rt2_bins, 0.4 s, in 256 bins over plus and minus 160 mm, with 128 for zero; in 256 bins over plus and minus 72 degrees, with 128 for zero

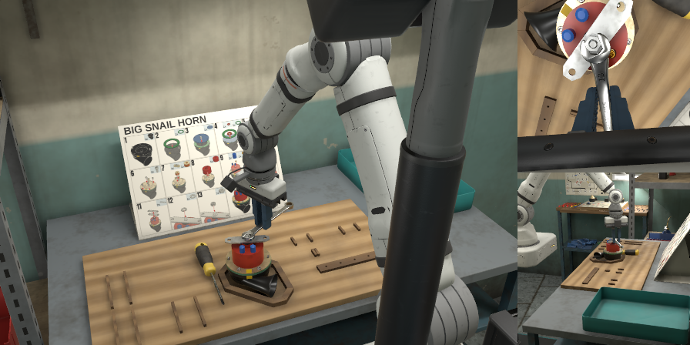R 548 72 998, 2 -5 -100, 89 45 0, 14. Base. Camera -400 420 1704, 82 -29 -50, -34 -94 -1

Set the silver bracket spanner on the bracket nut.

0 131 132 128 128 128 147 255 128 128 128
